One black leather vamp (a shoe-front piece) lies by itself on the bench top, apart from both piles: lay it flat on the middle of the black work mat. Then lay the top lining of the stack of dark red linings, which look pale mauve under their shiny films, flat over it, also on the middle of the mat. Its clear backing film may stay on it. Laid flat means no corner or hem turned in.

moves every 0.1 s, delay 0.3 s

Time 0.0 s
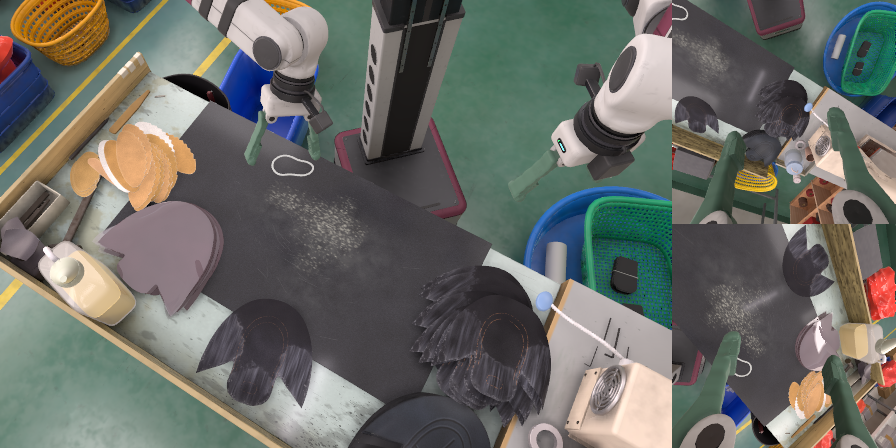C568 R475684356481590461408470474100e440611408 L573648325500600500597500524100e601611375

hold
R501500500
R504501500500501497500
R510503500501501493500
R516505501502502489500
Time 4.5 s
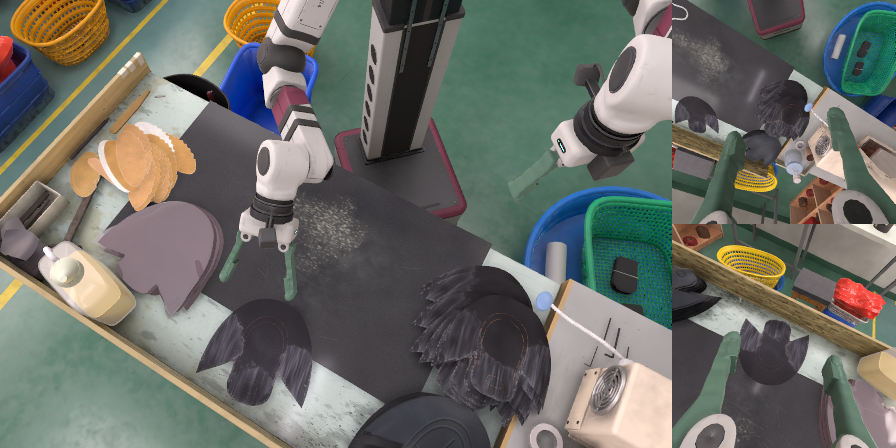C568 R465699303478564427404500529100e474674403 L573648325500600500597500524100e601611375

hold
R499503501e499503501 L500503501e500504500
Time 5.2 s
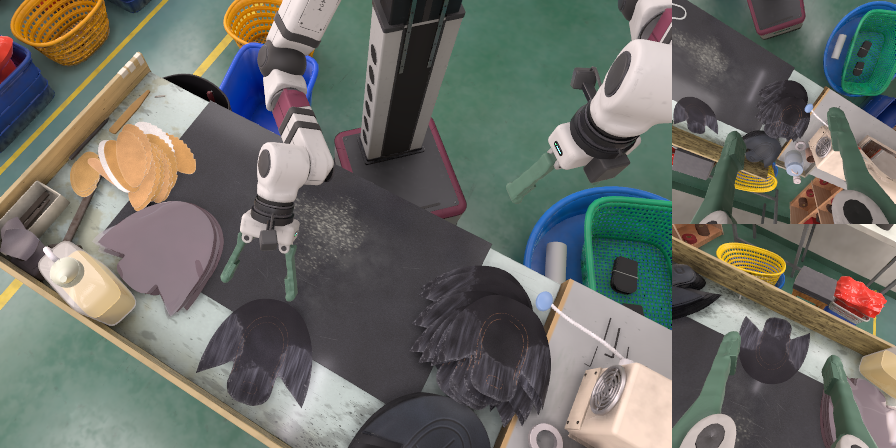C568 R465702303478565427404500529100e474676403 L573651325500600500597500524100e601613375

R500521500e500521501 L501521500e500521500
R500519501e499520501 L501519500e500520500
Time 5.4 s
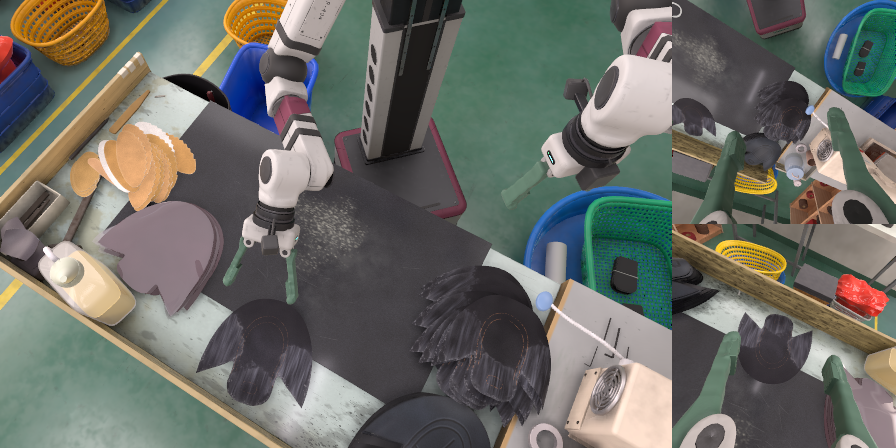C568 R465708302478565427404500529100e475681403 L573656325500600500597500524100e601618375

R501519501e500520501 L500520500e500520500
R500519500e500520500 L500519500e500520500
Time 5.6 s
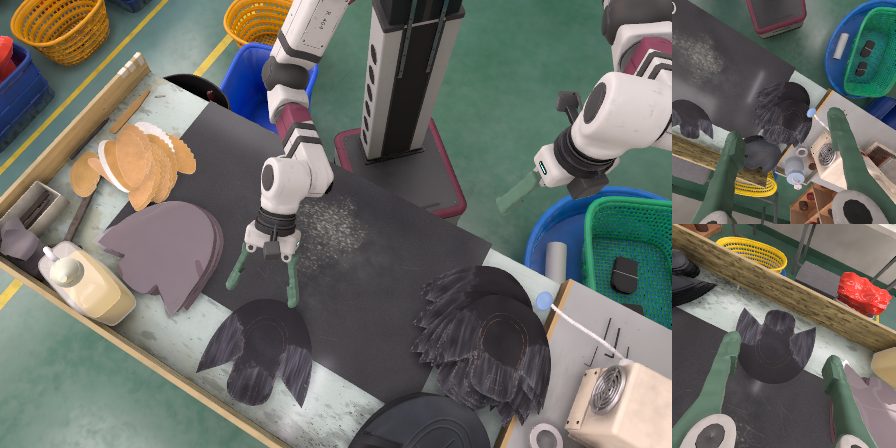C568 R465713302478565427404500529100e475686403 L573662325500600500597500524100e601624375

R500520500e499520500 L500519500e500520500
R500519500e499520500 L500519500e500519500
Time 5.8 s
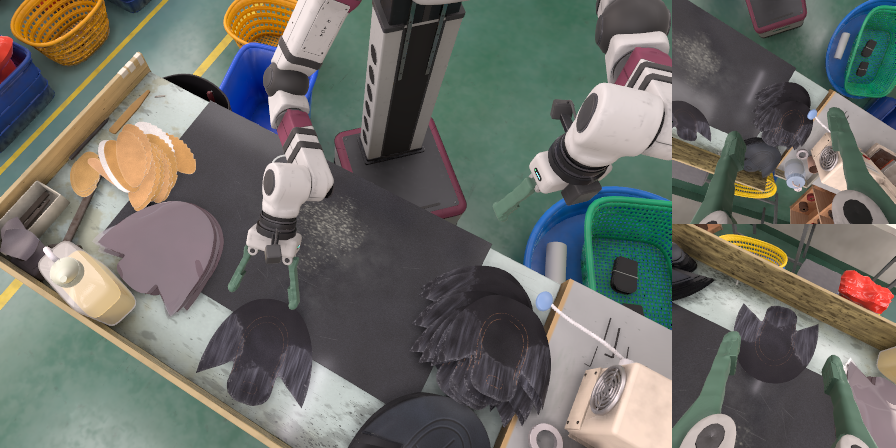C568 R465717303478565427404500529100e475690403 L573666325500600500597500524100e601628375

R500515500e498519500 L500516500e500516500
R500508500e497513499 L500508501e500509500
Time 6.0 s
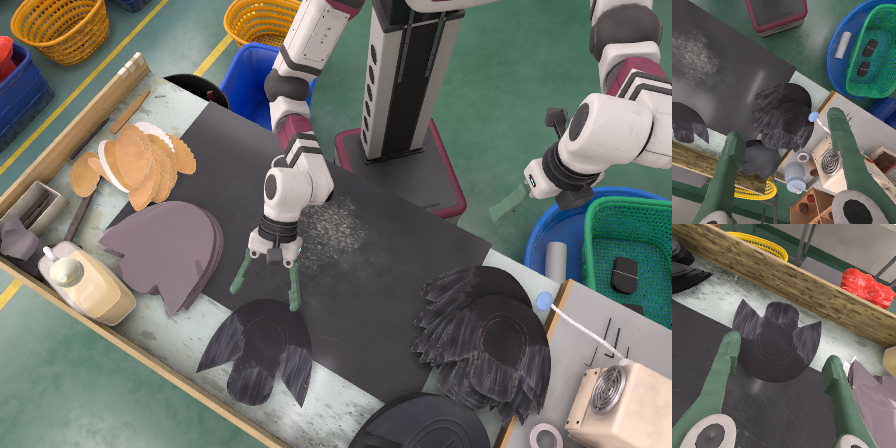C568 R465722303478565427404500529100e475695403 L573671325500600500597500524100e601633375

L500502501
hold
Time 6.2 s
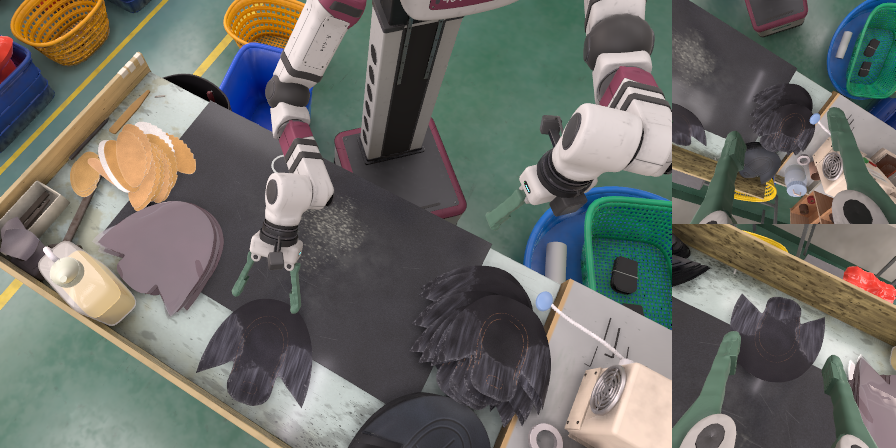C568 R465726303478565427404500529100e475699403 L573675325500600500597500524100e601637375

hold
hold
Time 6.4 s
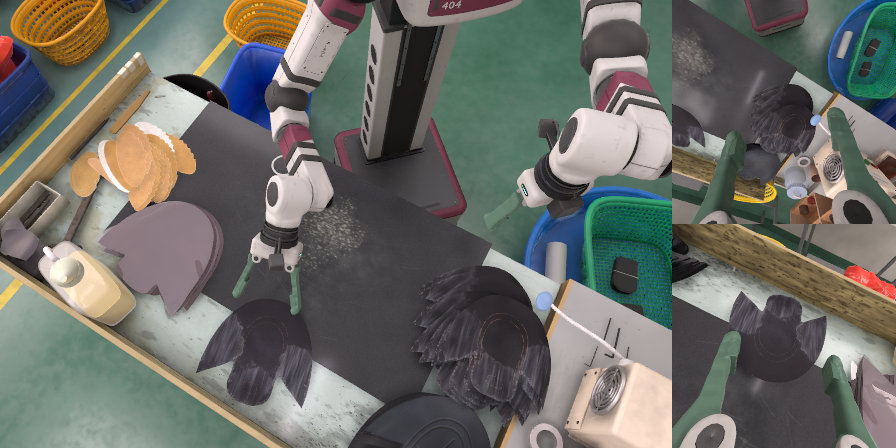C568 R465727302478565427404500529100e474703403 L573676325500600500597500524100e601640375

hold
R501510495500500500488
